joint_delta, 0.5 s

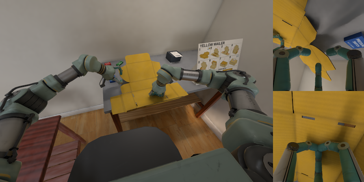R joints 78 52 -86 115 -142 98 52, 498 -248 2, 25 1 -97, -93 30 -24, 0, tips 0 -9 132, 7 3 130, -6 4 131. L joints 78 23 -74 83 -116 68 111, 631 -19 89, 30 -60 -74, 36 79 -50, 45, tips 0 31 133, 26 -15 133, -26 -15 133. Torso joints 268. Base. Camera 103 -18 504, 67 -15 -73, -22 -97 0

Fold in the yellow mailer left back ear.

R489501499497497488502500t500502500i500502501m501500500 L452557498637432457575499t500500500i500500500m500500499 B500500500
